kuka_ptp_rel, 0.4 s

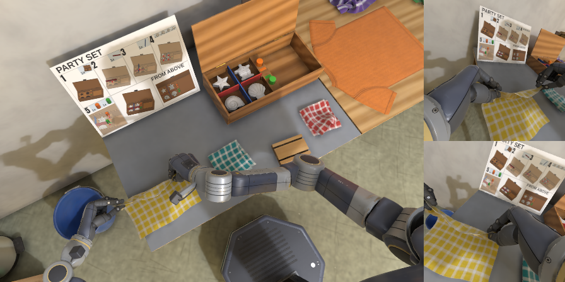R joints -18 58 -51 75 14 -78 73, 514 215 99, 4 38 -93, 100 5 7, 0, tips 16 38 125, 24 48 125, 7 50 126, -10 43 56, -22 42 51. L joints 79 60 -65 61 116 -75 -15, 512 405 99, 5 -82 -57, -100 -1 -7, 0, tips 15 -40 126, 26 -51 126, 5 -48 125, -10 -43 56, -22 -41 51. Torso joints 483. Base. Camera 303 173 946, 29 -14 -95, -47 -88 -1

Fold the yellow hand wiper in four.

R: PTP_REL {A1 -0.55, A2 0.47, A3 1.74, A4 6.38, A5 0.29, A6 -5.26, A7 2.23}
L: PTP_REL {A1 4.70, A2 1.49, A3 0.93, A4 6.69, A5 -0.36, A6 -2.44, A7 5.37}
